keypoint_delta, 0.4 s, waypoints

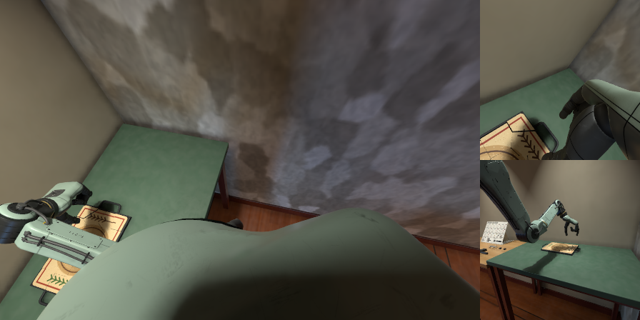R -548 698 243, -5 100 -2, -11 1 99, 45, tips 20 12 149, 19 100 150, 8 53 89, -14 48 80. Base. Camera 849, 0 85 53, 100 0 0

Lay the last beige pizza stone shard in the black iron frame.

R517483489521501511503500499t500500500i500500500m500500500r500500500 B500500500
